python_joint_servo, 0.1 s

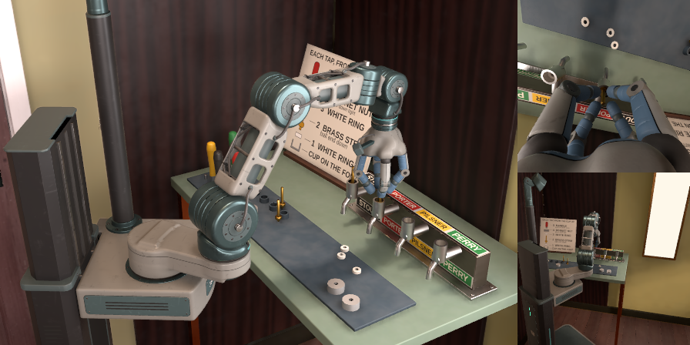R joints 21 -57 26 78 0 77 -57, 563 197 160, 0 0 -100, -7 100 0, 22, tips 0 -21 157, 21 0 158, 0 21 157, -20 0 157. Torso joints 560. Base. Camera 382 -1356 1011, -6 88 -46, 100 6 -2
arm.servo_j([0.367, -1.001, 0.447, 1.356, 0.000, 1.339, -1.003])
arm.gripper.move(0.022)
arm.move_thumb(0.000, -0.021, 0.157)
arm.move_index(0.021, 0.000, 0.158)
arm.move_middle(0.000, 0.021, 0.157)
arm.move_ring(-0.020, 0.000, 0.157)
torso.move(0.560)
base.move(0.000, 0.000, 0.000)

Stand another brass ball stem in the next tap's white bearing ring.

arm.servo_j([0.359, -0.992, 0.439, 1.341, 0.000, 1.362, -1.005])
arm.move_index(0.020, 0.000, 0.158)
arm.move_middle(0.000, 0.021, 0.158)
